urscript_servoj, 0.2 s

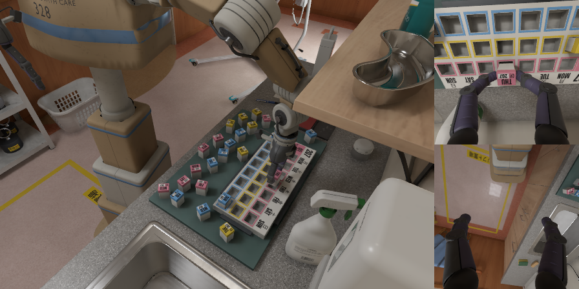R joints 116 -6 -89 100 -84 25 108, 284 -12 1274, 0 0 -100, 0 100 0, 126, tips 0 -74 146, 0 74 147. L joints 98 54 137 89 36 6 112, 112 643 994, -1 0 -100, -97 25 1, 27, tips 0 22 146, 0 -22 147. Torso joints 742. Base. Camera 671 660 1640, -67 -25 -70, -35 94 1
servoj([2.0271, -0.0997, -1.5483, 1.7481, -1.4594, 0.4406, 1.8777]) # right
rq_move(0) # right
set_thumb([0.000, -0.074, 0.146]) # right
set_index([0.000, 0.074, 0.147]) # right
servoj([1.7146, 0.9475, 2.3854, 1.5487, 0.6358, 0.1029, 1.9540]) # left
rq_move(201) # left
set_thumb([0.000, 0.022, 0.146]) # left
set_index([0.000, -0.022, 0.147]) # left
set_torso([0.742])
set_base([0.000, 0.000, 0.0000])

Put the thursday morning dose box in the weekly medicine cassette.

servoj([1.7109, 0.9498, 2.3898, 1.5429, 0.6346, 0.1053, 1.9548]) # left
rq_move(230) # left
set_thumb([0.000, 0.013, 0.143]) # left
set_index([0.000, -0.009, 0.143]) # left
set_base([0.000, 0.000, 0.0002])
